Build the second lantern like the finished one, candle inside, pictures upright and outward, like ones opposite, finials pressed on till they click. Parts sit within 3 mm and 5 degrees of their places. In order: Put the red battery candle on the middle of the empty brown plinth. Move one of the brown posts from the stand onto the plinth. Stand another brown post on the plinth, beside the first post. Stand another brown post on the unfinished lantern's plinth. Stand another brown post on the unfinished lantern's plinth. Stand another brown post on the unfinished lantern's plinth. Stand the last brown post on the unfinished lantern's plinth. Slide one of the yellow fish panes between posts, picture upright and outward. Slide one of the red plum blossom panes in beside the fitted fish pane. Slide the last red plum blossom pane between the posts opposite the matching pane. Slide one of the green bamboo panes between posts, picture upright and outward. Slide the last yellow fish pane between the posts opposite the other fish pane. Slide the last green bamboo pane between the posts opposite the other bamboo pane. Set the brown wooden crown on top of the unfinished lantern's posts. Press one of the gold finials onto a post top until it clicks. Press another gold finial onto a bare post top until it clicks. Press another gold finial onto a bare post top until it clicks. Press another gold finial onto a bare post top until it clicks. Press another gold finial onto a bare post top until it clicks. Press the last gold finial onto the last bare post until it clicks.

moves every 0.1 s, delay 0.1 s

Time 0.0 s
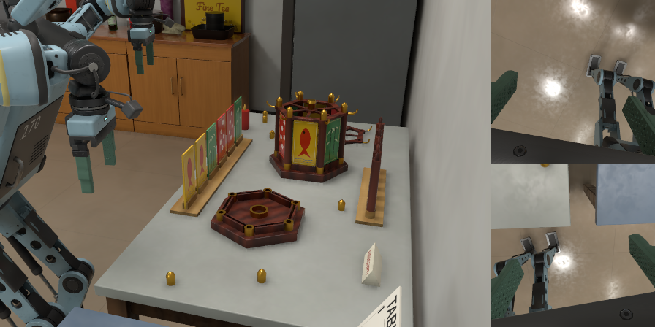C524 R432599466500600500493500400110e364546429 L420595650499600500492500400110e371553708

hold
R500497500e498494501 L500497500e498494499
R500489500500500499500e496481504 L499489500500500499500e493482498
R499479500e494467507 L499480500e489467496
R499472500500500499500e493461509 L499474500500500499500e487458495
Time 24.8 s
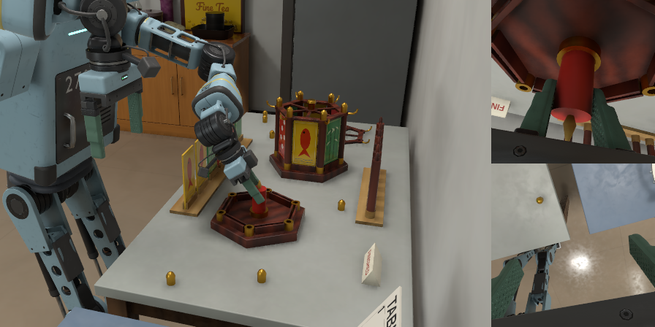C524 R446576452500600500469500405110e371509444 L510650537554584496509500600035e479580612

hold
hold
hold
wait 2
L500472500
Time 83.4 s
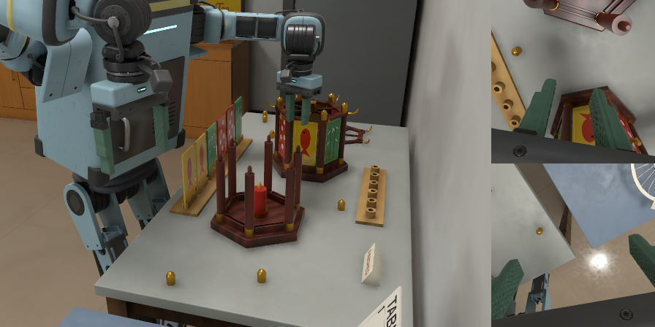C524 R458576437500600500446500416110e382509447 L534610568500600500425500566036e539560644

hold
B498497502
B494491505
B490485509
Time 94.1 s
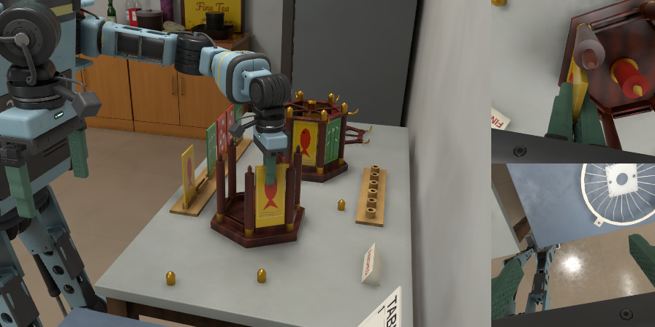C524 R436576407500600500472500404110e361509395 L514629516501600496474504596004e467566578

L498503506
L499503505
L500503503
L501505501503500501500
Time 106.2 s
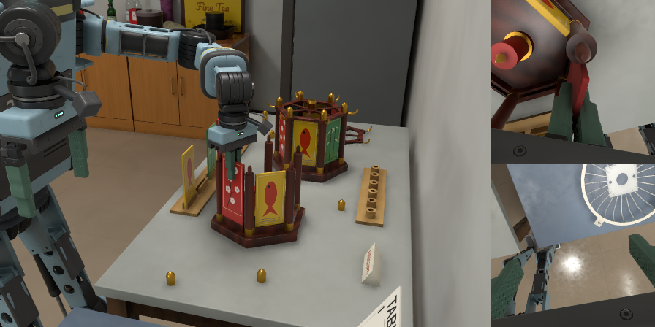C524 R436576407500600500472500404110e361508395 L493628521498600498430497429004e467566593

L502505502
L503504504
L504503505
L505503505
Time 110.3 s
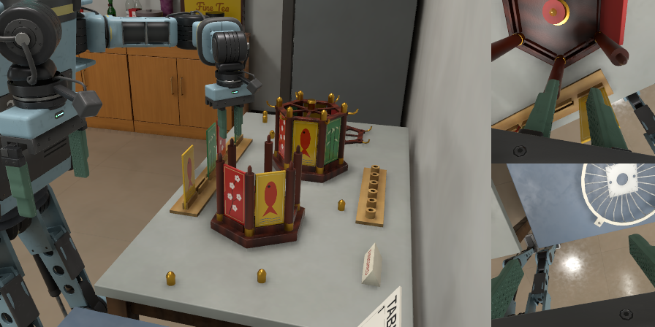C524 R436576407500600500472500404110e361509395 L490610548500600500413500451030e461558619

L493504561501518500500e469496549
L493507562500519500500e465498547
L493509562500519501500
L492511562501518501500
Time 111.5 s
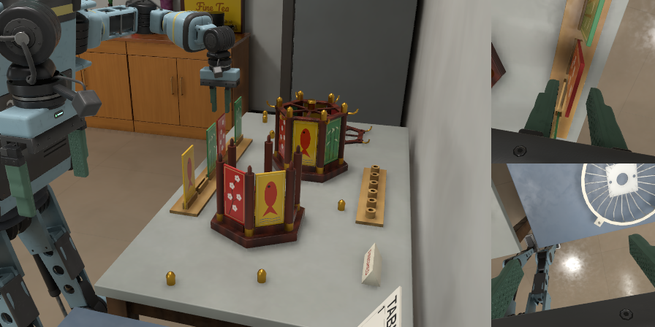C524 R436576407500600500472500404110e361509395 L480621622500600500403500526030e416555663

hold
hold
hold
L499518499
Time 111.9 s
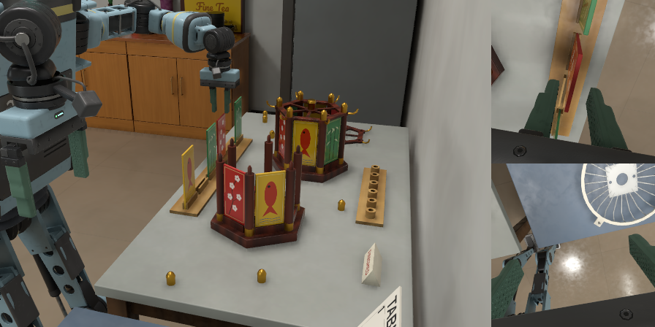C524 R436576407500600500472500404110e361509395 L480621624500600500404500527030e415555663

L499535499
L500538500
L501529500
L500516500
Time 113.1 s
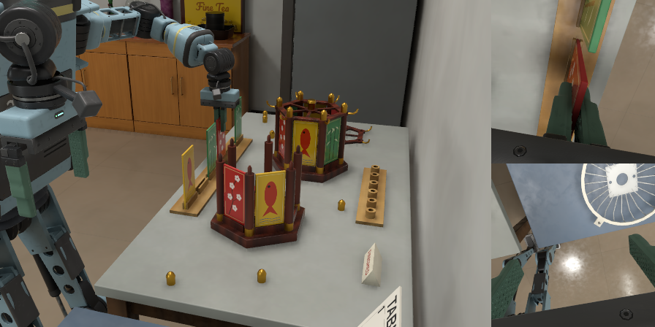C524 R436576407500600500472500404110e361509395 L480637623500600500404500527004e418557662

hold
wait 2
L500478500
L502456499
L509447496500496500500
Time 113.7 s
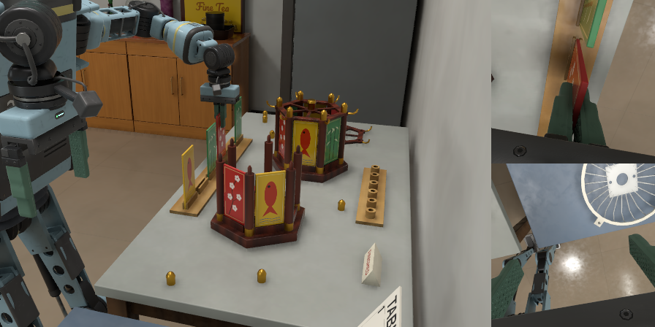C524 R436576407500600500472500404110e361509395 L480630623500600500404500527004e417557663

L517449493500491500500
L527450489500488500500
L533451486500486500500e531495484
L535451483500486500500
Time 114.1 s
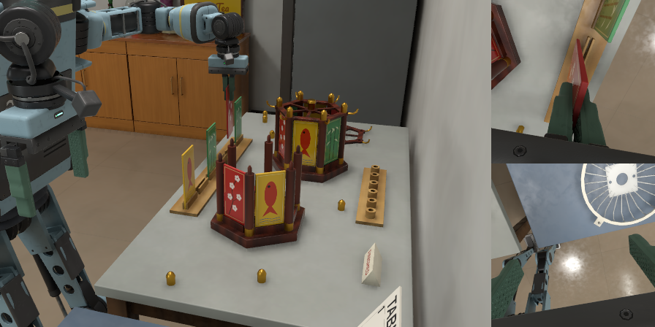C524 R436576407500600500472500404110e361508395 L489608620500600500401500514004e421555661

L535450483500486500500
L533452482500487500500
L533453480500487500500
L536459476500487500500
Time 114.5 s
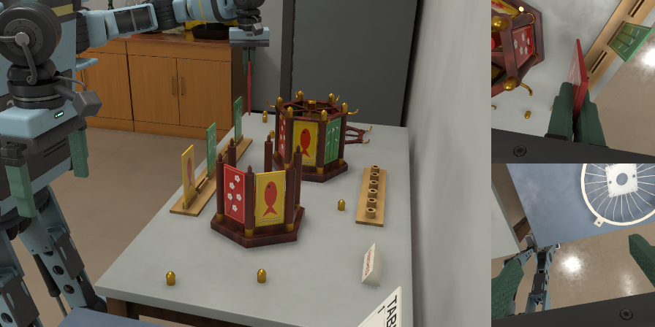C524 R436576407500600500472500404110e361509395 L504587612500600500400500493004e437551651

L538469472500487500500e535482459
L541482464500487499500
L541495458500486499500
L535509456500487500500
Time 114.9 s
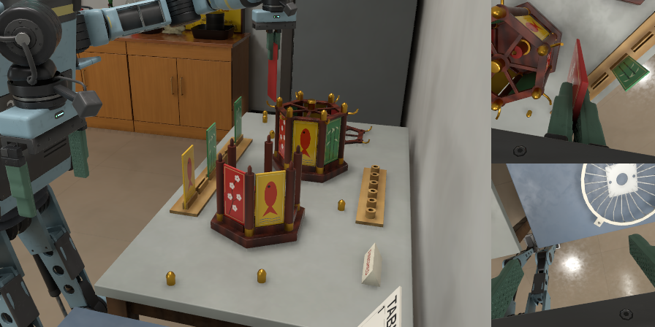C524 R436576407500600500472500404110e361509395 L521575599500600500404500473004e453544633

L527521458500488499500
L519536462500487499500
L513547466500487499500
L508553467500487500500e507521481
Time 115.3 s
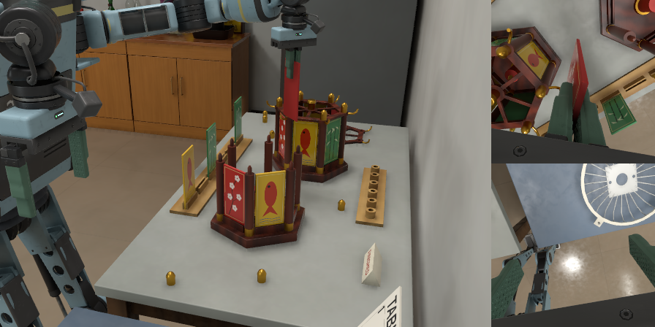C524 R436576407500600500472500404110e361509395 L532587582500600500411500455004e463546614

L504553467500486500500e505521482
L500552467500486500500
L498551468500487499500
L495548471500489499500
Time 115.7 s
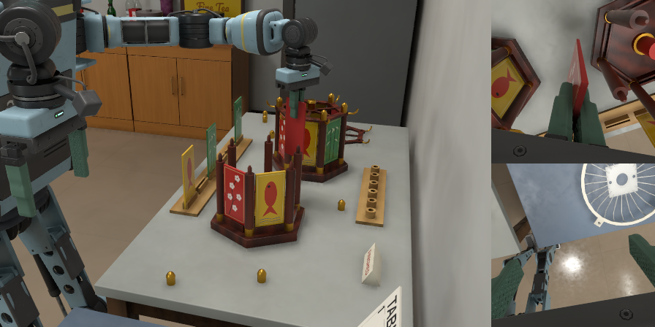C524 R436576407500600500472500404110e361508395 L533609567500600500422500437004e466556605

L492541474499491500500
L487528477500495500500
L483516481500498500500
L488506488
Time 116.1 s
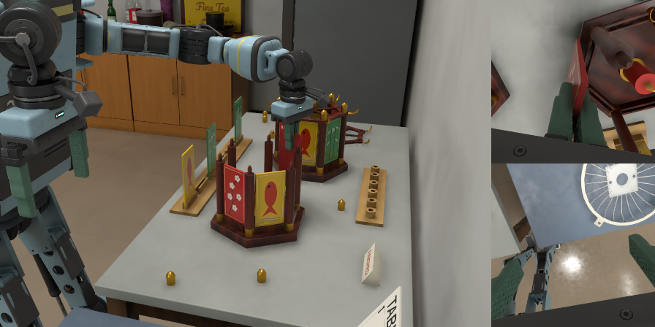C524 R436576407500600500472500404110e361508395 L528625555500600500429500429004e466566601

hold
L500500500
hold
hold
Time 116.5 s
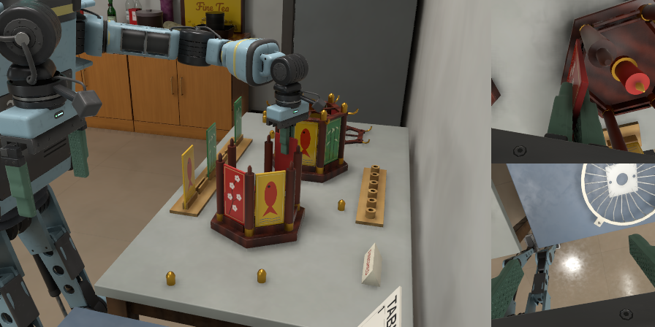C524 R436576407500600500472500404110e361509395 L527626554500600500430500429004e466566601

L498503498502500499500
L496506496503501499500
L496508496
L498507498
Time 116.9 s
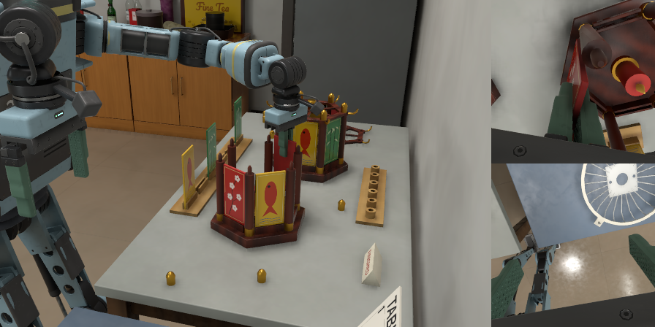C524 R436576407500600500472500404110e361509395 L526628553501600503429503430004e466567600

L498506498
L498504498
L497504497
L496503497
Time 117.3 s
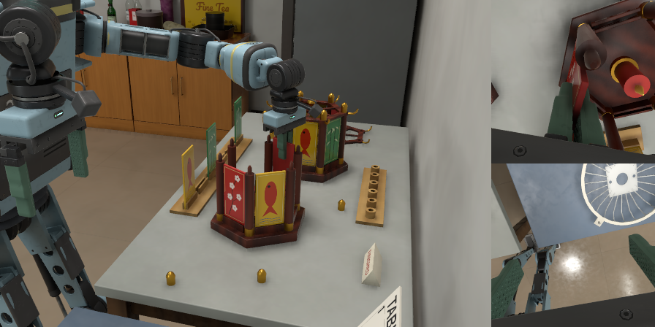C524 R436576407500600500472500404110e361508395 L525629553502600503429503430004e466567600

L496503497
L496503497
L496502496
L497502497
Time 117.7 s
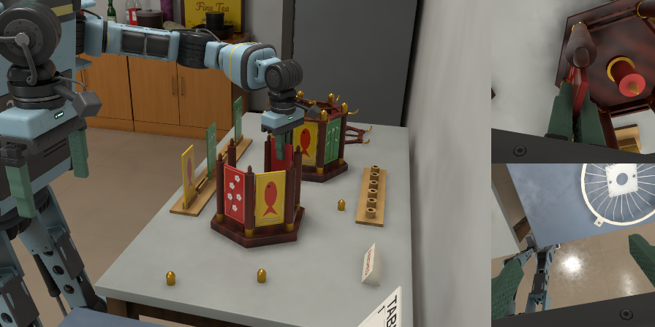C524 R436576407500600500472500404110e361509395 L524629551502600503429503430004e466567600

L498503498
L499504500498500501500
L501505501498500502500
L502506502498500502500
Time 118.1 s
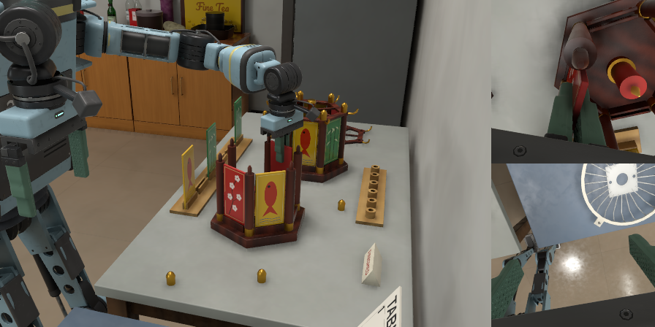C524 R436576407500600500472500404110e361509395 L524630551502600503429503429004e466568601

L502509502498500502500
L502510502
L501509501
L500508500500499500500
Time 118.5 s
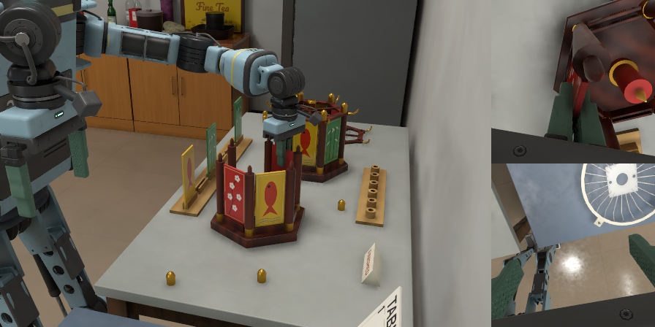C524 R436576407500600500472500404110e361509395 L525634552499600500429500429004e465570600

L500507500500497500500
L501506501500496500500
L501505501
hold
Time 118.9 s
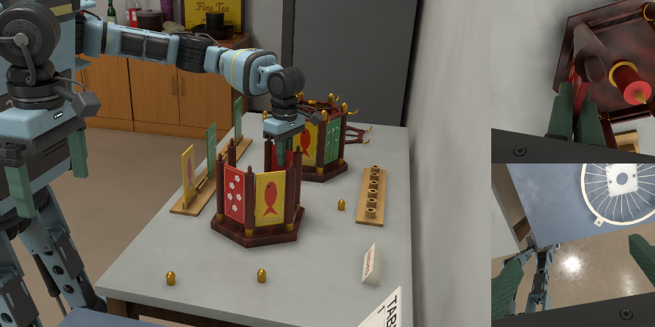C524 R435576407500600500472500404110e361509395 L524634552499600500431500427004e465570599

hold
L501500500500500500500
hold
hold
hold
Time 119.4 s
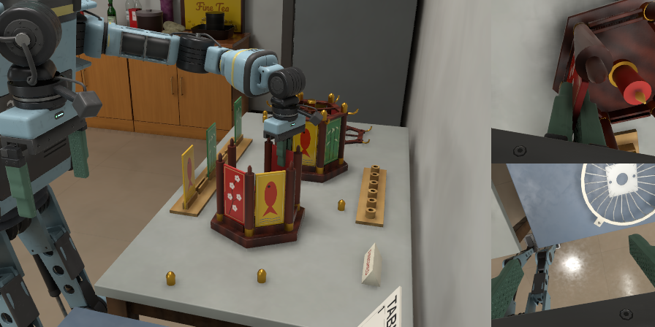C524 R436576407500600500472500404110e361509395 L525634552499600500431500427004e465570600

L500501500500500500526
hold
hold
hold
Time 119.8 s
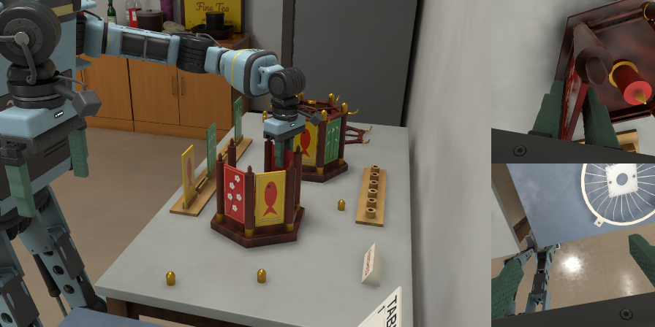C524 R436576407500600500472500404110e361509395 L525634552499600500431500428028e465570599

hold
hold
hold
hold
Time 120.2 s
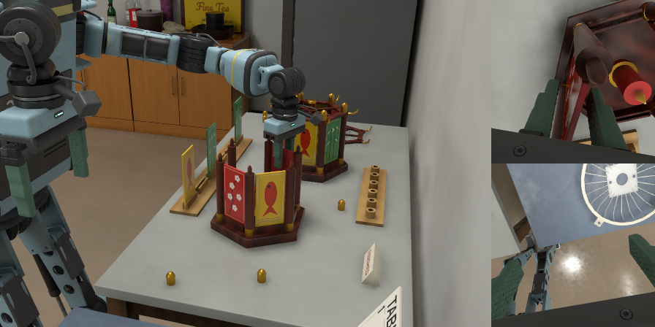C524 R436576407500600500472500404110e361509395 L525634552499600500431500427030e465570599

L500473500500499499500
L499448502500497499500
L497446507500492500500
L494464516500486501500
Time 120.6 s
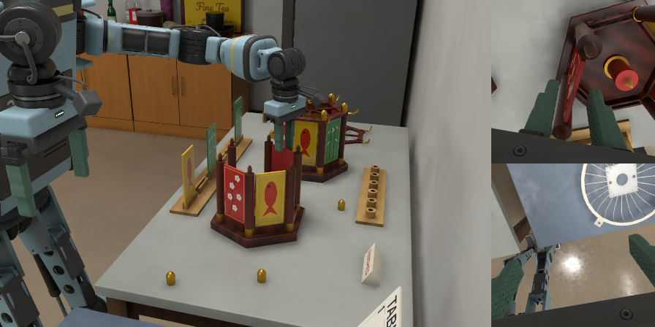C524 R436576407500600500472500404110e361508395 L525619553500600500434501425030e466565602

L492480532500480500500
L489492548500475500500e487496545
L486500557500472501500e481498551
L484502560499470500500e477500551
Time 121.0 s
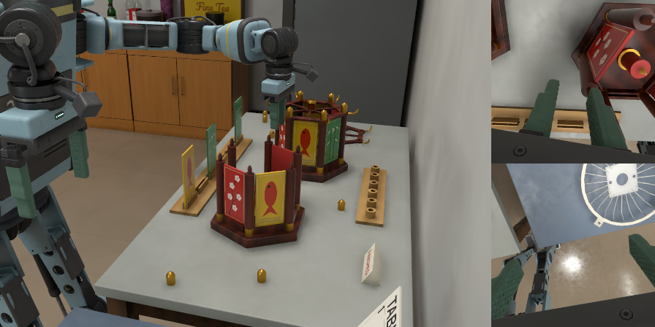C524 R436576407500600500472500404110e361509395 L520612568500600500461500408030e463562615

L483504561500470500500e473501549
L484504561500470500500
L484505561500470501500
L484505562499470501500
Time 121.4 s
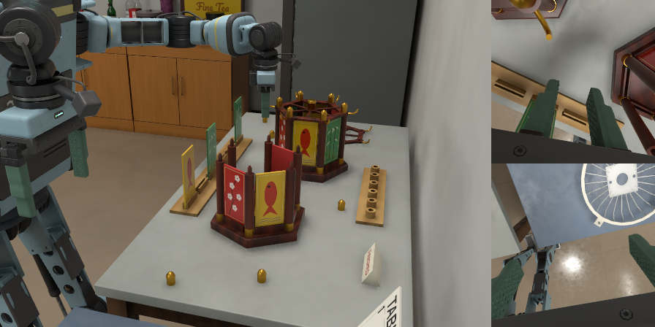C524 R436576407500600500472500404110e361509395 L513613595500600500506500400030e451562636

L484505561500470500500
L484505562500470500500
L484504561500470500500
L484505561500470500500
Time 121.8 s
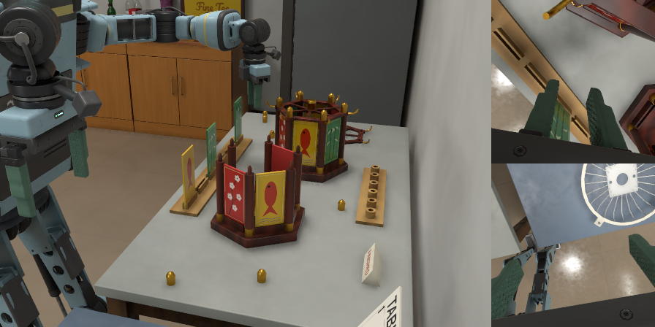C524 R436576407500600500472500404110e361509395 L505615622500600500549500413030e437560651

L484508561500470501500
L484509561500470501500
L484509560500470500500
L485509558500472500500
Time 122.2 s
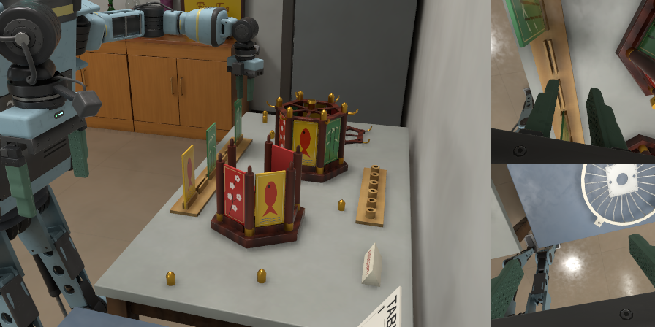C524 R436576407500600500472500404110e361509395 L497618652500600500586500449030e421557661

L488509548500477500500
L491508535500484500500
L495505519500491500500
L499502506
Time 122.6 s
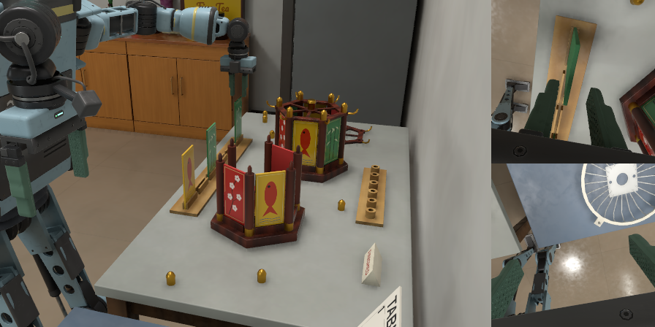C524 R436576407500600500472500404110e361509395 L493621667500600500596500472030e417556663

hold
hold
hold
hold
L500518501
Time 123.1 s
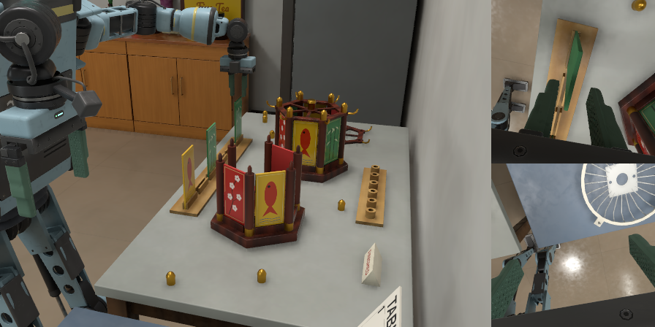C524 R436576407500600500472500404110e361509395 L493622668500600500596500473030e417556663

L500535502
L500537501
L501528501
L501515500
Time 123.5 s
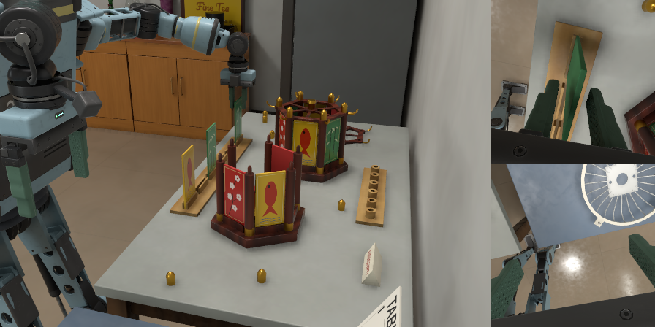C524 R436576407500600500472500404110e361509395 L493635668500600500596500473030e419559662

hold
L499500500
hold
L500500500501500500470
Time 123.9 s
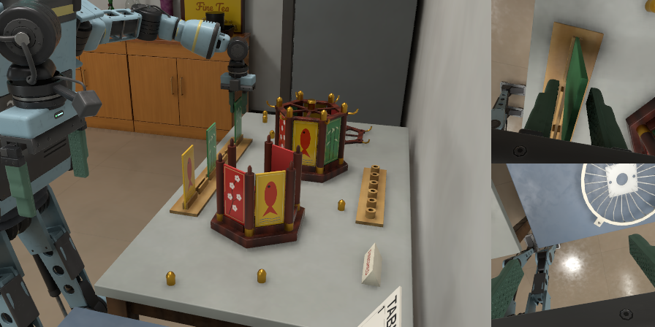C524 R436576407500600500472500404110e361509395 L492637668500600500596500473030e420559661

hold
hold
hold
hold
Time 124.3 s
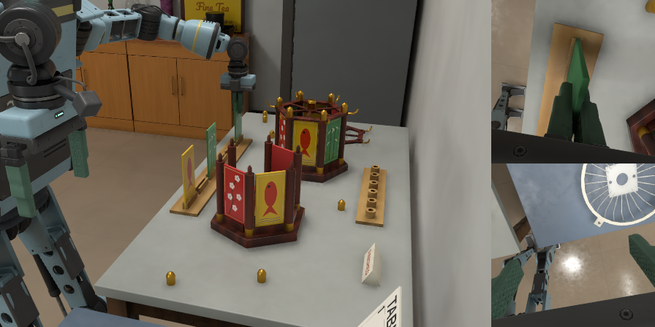C524 R436576407500600500472500404110e361509395 L492637668500600501596500473004e419559662

hold
L500478500
L499456498499502500500
L494449492499511500500
L489454483500521500500
